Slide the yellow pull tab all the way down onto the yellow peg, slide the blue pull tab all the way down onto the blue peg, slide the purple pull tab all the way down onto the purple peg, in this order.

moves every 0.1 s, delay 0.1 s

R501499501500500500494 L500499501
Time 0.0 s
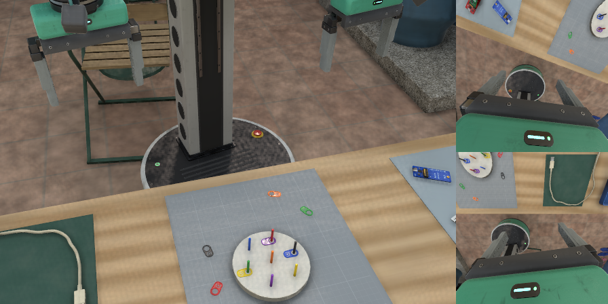C542 R456595386500600501410500457110e380552438 L558605425500600501410501457110e624562489

R505502499499504500500 L500499501
R511506494498509501490
R516511490498514501500
R519513488497517501492
R521514487497518501500
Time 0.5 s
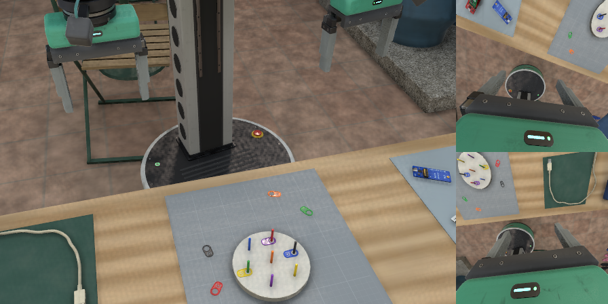C542 R461598383499600499404499471087e383552435 L558605425500600501410501457110e623562489

R521514487497518502492
R521514486497519501500
R520514487496519501491
R520514487496518501500
R520514487496518501492e526498485
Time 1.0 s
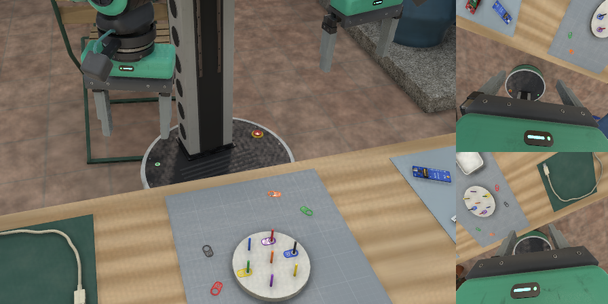C542 R472606375495600494400495504070e393552428 L557605425500600501410501457110e623562489

R521514487497518501500
R521513487497518501492
R520515487497518502500
R519515487496518501492
R519515488496518501500
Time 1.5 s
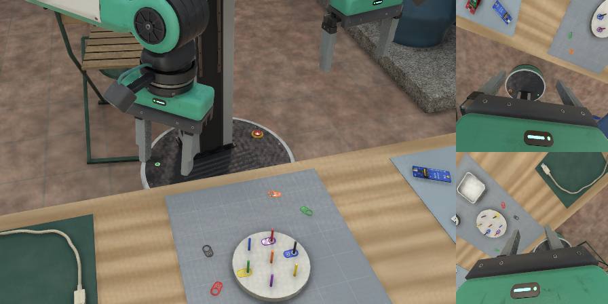C542 R482615368489599492407493537046e406553421 L558605425500600501410501457110e623562489

R519515488496519501492
R519516489497519501500
R519517489497518501496
R519517489497518502500
R518517488496518502496
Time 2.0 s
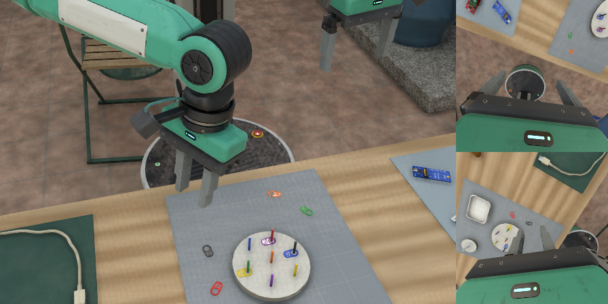C542 R492624361484598491425494566034e420556416 L558605425500600501410501457110e623562489

R518517488496518501500
R518519489496518501492
R518519490497518501500
R518519490497518501500
R517518490496518501500
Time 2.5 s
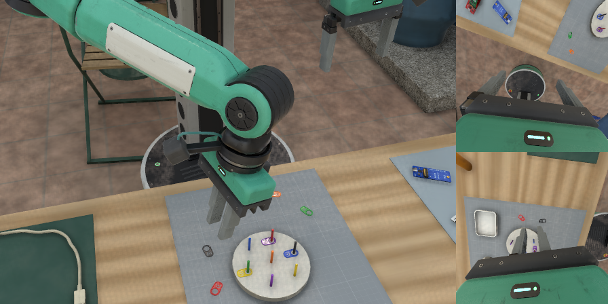C542 R501634354479597492451496587022e436562412 L558605425500600501410501457110e623562489

R516518491496517501500
R512514493497513501500
R508509496498509501500
R504504498
R501501500499502500500 L500499502
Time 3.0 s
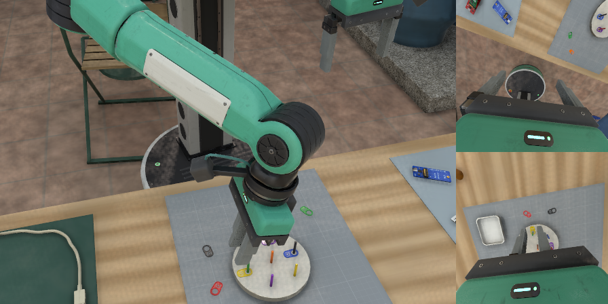C542 R508642350475597493473500596022e450567412 L558605425500600501410501457110e623562489

hold
hold
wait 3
R500497502
R500497503
hold
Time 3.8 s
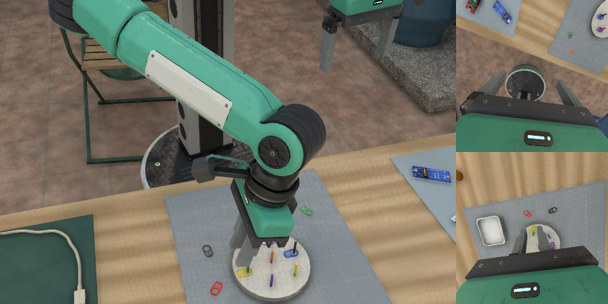C542 R508642350475597493474500597022e450568412 L558605425500600501410501457110e624562489

hold
hold
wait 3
R503507501
R506515501500499500500
R505521502
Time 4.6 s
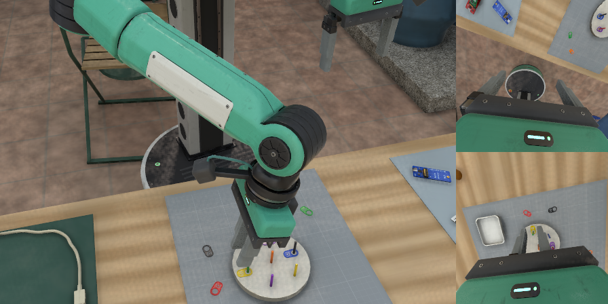C542 R509644350475597493474500597022e451568412 L558605425500600501410501457110e623562489

R502520501500500500500
R500518501
R500513502
R499508502
R499506501
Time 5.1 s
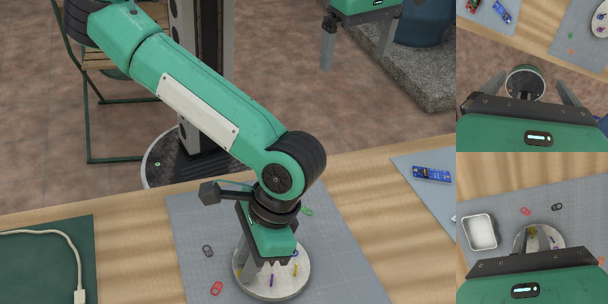C542 R510653350475597493474500596022e454574413 L558605425500600501410501457110e623562489

hold
R500501501500500500497
R500501501500500500496
hold
R500501501500500500497
